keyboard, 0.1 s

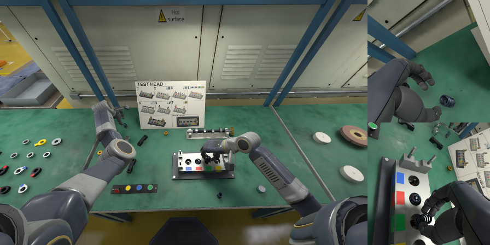R 125 621 308, 0 100 0, -88 0 48, 15, tips 15 32 124, 24 62 125, 6 63 125, -10 43 56, -22 41 51. L -399 645 577, 0 100 0, 28 0 -96, 38, tips 15 -20 124, 24 -73 126, 6 -73 126, -10 -40 66, -21 -39 59. Base. Camera 710, 0 75 66, 100 0 0

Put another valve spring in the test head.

R> f3 s1 x15 L> x1
